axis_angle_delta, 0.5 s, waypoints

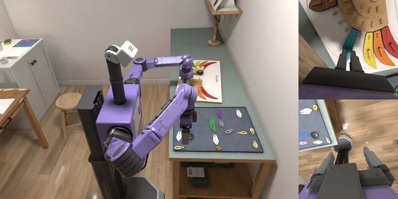R 377 -196 1152, 0 0 -100, 0 -100 0, 94. L 417 582 902, 0 0 -100, 81 -58 0, 16. Base. Camera 331 -945 1893, -11 80 -59, 99 9 -6

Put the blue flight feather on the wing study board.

right position: 0.0 0.0 0.0
left position: 0.9 -20.1 3.1; rotation: 0.01 0.01 1.00 16.5
base: 0.0 0.0 0.0
